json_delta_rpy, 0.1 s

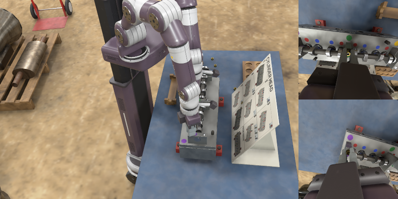R 381 -328 187, 0 1 -100, -72 69 0, 12. L 315 -146 186, 1 0 -100, -27 96 0, 12. Base. Camera 768 -1077 1196, -43 58 -69, 86 50 -12

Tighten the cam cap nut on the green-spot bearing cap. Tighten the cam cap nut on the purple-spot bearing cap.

{"right": {"rotation": {"roll": -0.2, "pitch": 0.0, "yaw": -6.6}, "grip": 0.07}, "left": {"rotation": {"roll": 0.0, "pitch": 0.0, "yaw": -6.7}, "grip": 0.07}}
